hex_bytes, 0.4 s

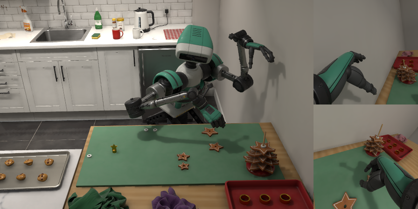R 296 969 1512, 34 91 25, 60 0 -80, 17, tips 15 24 124, 15 69 125, 7 44 74, -9 40 66, -22 39 59. L 516 703 1674, 9 77 -63, -64 53 56, 96, tips 15 12 123, 21 -106 124, 4 -106 125, -12 -107 122, -28 -104 102. Base. Camera 1093, -1 49 87, 100 3 0

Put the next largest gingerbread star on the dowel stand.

79B4509F78A67FA68D9137FF77780180188C7FF800800800800800800800800800800800800800800800000800800800800800800800800800800800800800800800800800800
